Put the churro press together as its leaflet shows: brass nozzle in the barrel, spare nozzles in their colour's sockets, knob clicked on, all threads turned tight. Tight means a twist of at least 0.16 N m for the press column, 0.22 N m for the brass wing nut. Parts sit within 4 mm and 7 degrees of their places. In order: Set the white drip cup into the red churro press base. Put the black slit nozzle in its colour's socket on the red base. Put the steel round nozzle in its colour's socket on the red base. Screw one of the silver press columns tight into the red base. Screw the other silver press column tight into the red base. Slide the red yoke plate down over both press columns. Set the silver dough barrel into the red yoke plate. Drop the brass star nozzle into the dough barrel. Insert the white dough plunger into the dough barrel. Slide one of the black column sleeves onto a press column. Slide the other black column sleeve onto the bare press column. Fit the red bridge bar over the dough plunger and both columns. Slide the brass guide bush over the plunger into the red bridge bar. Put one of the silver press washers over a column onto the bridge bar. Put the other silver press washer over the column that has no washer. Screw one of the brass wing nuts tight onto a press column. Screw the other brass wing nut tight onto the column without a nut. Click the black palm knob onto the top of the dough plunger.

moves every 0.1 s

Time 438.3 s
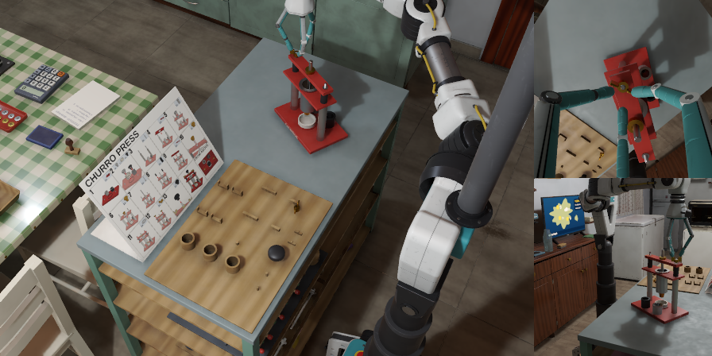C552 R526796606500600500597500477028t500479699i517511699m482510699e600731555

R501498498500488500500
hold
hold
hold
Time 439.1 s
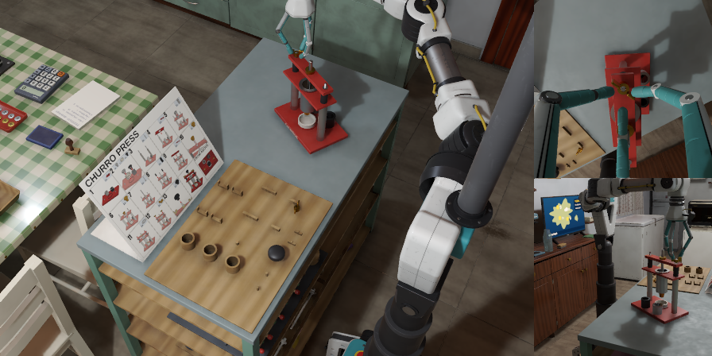C552 R526799606500600500600500494028t500479699i517511699m482510699e601732555

R497504497500542500500e494500499
R495500497501559500500
R495499498501570500500
R495499499500574500500
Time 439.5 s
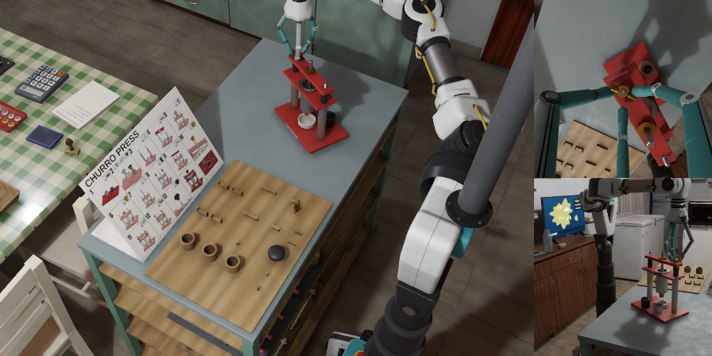C552 R525801606500600500582500442028t500479699i518511699m482510699e600731555

R495499501500575500500
R496499502500576500500
R497499503500576500500t500500501i499499500
R498499503500576500500
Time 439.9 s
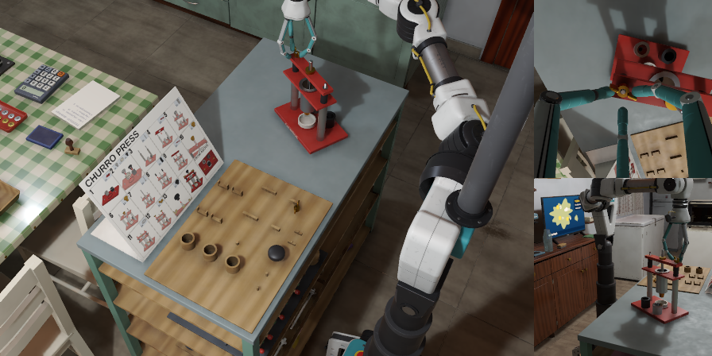C552 R523801607500600500511500401028t500480699i518510699m482510699e597732554

R499498504500576500500e489500497
R500498504500576500500e490499497
R502498504500576500500
R503499504500576500500i499500500
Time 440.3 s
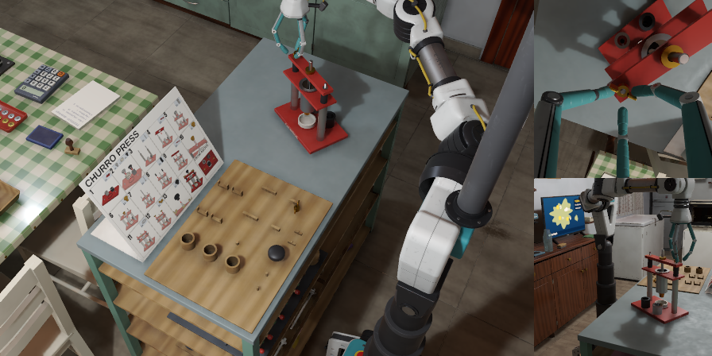C552 R523801609500600500433500426028t500480700i518510699m482510699e595731553

R505499503500575500500
R506499502500575500500t500500499
R506498501500576500500
R506498500500568500500
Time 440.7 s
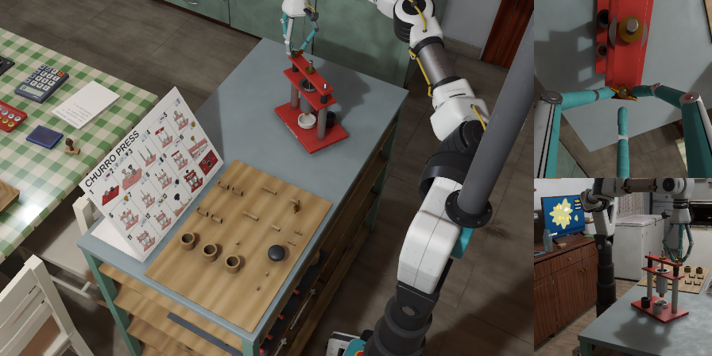C552 R524801610500600500400500501027t500480699i518510700m482510699e595731554

R503494498500528500500
R499490497500482500500
R496487495500446500500
R495487494500429500500
